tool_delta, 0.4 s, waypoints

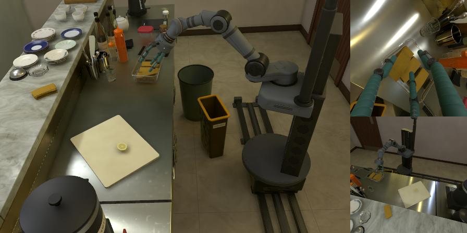R -206 924 1526, -63 78 3, -78 -63 3, 72. Base. Camera 1807, -4 66 75, 100 5 0

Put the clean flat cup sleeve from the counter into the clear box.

R501483526501501499500 B500500500
